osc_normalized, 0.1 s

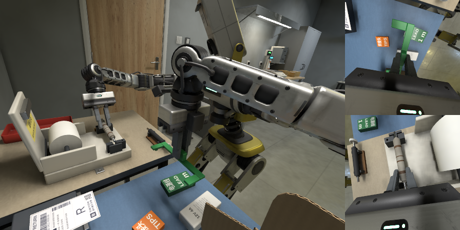R 539 -63 82, -11 55 -83, 98 19 0, 19. L 386 249 136, 0 0 -100, -98 -19 0, 13. Base. Camera 559 528 365, -42 -82 -38, -90 42 8

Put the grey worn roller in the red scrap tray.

[0.026, -0.109, 0.062, -0.018, 0.037, -0.117, 0.99, 0.000, 0.000, 0.000, 0.000, 0.000, 0.000, 1.00, 0.000, 0.000, 0.000]
